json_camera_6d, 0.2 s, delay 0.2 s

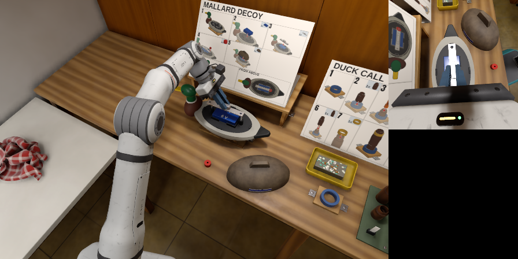R 111 -92 983, 56 70 45, -50 72 -48, 11. Base. Camera 900, -9 -59 -80
{"arm": {"position": [0.111, -0.092, 0.983], "rotation": [0.655, -0.048, -0.754, -0.504, 0.716, -0.483], "gripper": 0.011}, "base": [0.000, 0.000, 0.000]}

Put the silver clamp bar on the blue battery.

{"arm": {"position": [0.117, -0.088, 0.992], "rotation": [0.642, -0.038, -0.766, -0.517, 0.716, -0.469], "gripper": 0.000}, "base": [0.000, 0.000, 0.000]}
